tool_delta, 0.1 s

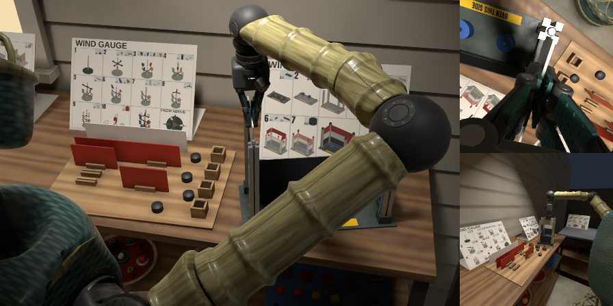R 25 725 1094, 0 100 0, -100 0 -6, 2. Base. Camera 1040, -2 61 80, 100 3 0

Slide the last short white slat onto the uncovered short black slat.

R501500534500500500498 B500500500
